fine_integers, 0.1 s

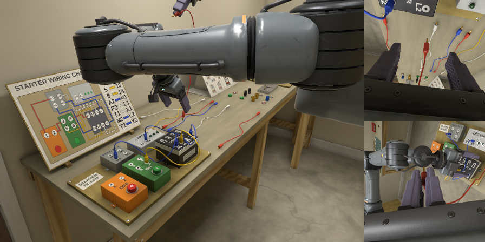R 543 -95 1315, 0 76 -64, 43 -58 -69, 10. L 507 -38 1003, 0 -50 -87, 100 0 0, 75. Base. Camera -19 642 1353, 54 -72 -43, -80 -60 0
54327,-9485,131521,-22267,-4977,-2299,1047,50665,-3830,100281,19277,19317,-5105,7537,0,0,0

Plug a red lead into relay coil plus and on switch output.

54270,-9414,132238,-22249,-4985,-2290,38,50700,-3900,100067,19260,19307,-5088,7537,5,12,-2
